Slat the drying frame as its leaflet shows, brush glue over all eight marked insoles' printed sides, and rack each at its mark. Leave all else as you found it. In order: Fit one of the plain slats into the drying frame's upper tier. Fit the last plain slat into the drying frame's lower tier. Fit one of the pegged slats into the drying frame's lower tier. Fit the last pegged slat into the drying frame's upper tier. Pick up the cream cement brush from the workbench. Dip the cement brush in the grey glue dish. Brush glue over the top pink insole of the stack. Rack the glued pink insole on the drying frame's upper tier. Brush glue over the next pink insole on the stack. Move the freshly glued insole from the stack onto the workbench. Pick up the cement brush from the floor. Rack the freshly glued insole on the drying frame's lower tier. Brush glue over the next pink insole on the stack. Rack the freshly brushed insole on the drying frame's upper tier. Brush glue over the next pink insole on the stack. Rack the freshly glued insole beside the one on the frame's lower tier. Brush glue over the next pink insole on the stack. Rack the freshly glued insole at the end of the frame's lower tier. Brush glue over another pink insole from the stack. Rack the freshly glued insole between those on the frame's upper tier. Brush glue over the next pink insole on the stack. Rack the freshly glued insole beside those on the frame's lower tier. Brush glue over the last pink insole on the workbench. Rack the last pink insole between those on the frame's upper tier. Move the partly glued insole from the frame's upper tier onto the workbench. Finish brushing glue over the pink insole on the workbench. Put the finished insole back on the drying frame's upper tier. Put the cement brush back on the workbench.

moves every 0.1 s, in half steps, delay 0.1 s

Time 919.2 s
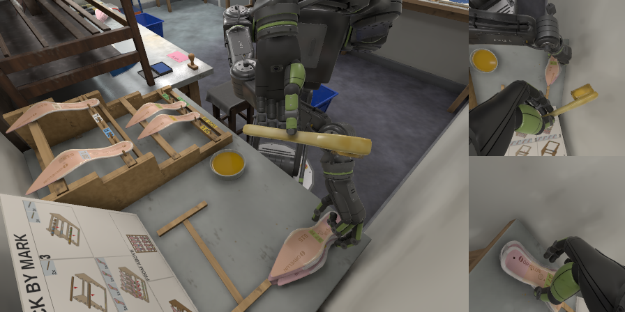C548 R553634309465591480558505419057t513511624i521582625m504582626r490540566l478539560e508584398 L519556314495534406478408468004t514461625i521444624m503441625r487441621l472435610e573536390

hold
hold
hold
hold
hold
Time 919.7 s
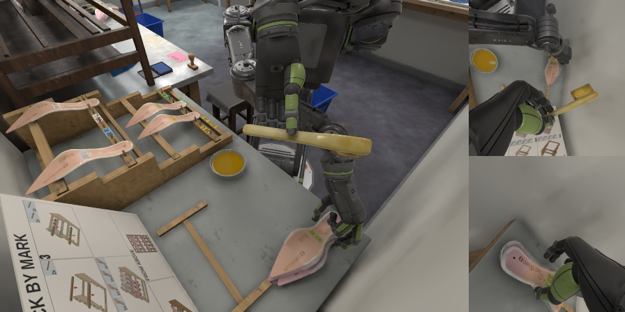C548 R553634309465591480558505419057t513511624i521582625m504582626r490540566l478539560e508584398 L519556314495534406478408468004t514461625i521444624m503441625r487441621l472435610e573536390

hold
hold
hold
hold
hold
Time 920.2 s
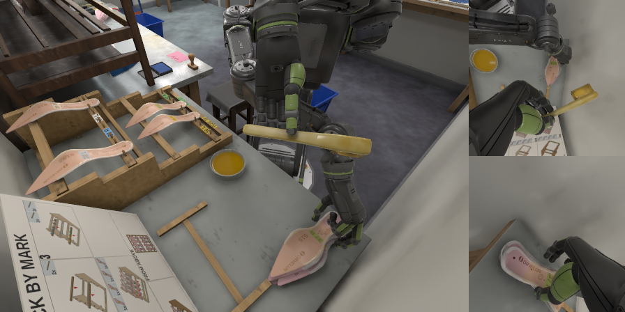C548 R553634309465591480558505419057t513511624i521582625m504582626r490540566l478539560e508584398 L519556314495534406478408468004t514461625i521444624m503441625r487441621l472435610e573536390

hold
hold
hold
hold
hold
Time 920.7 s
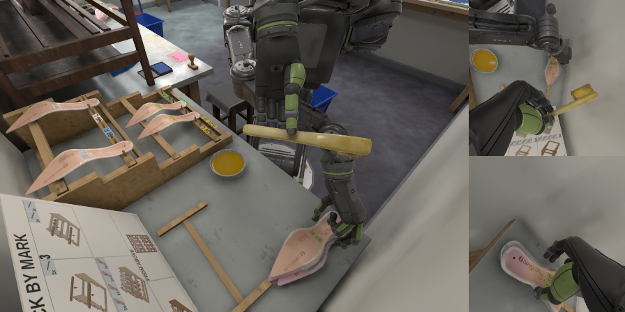C548 R553634309465591480558505419057t513511624i521582625m504582626r490540566l478539560e509584398 L519556314495534406478408468004t514461625i521444624m503441625r487441621l472435610e573536390

hold
hold
hold
hold
hold
